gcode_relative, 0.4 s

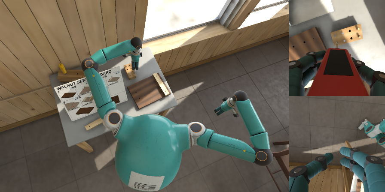R 279 -414 235, 0 0 -100, -62 78 -1, 13, tips 0 -16 145, 12 14 146, -12 14 146. L 537 178 192, 0 -1 -100, 98 21 0, 35, tips 0 27 145, 12 -26 146, -12 -26 146. Base. Camera -177 120 1359, 39 -3 -92, 14 -99 9

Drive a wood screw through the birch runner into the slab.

T1 G91 G1 X0.0 Y0.0 Z0.0 A0.0 B0.0 C0.0 S12.8
T2 G91 G1 X0.6 Y-2.7 Z28.5 A0.0 B0.0 C0.0 S20.4
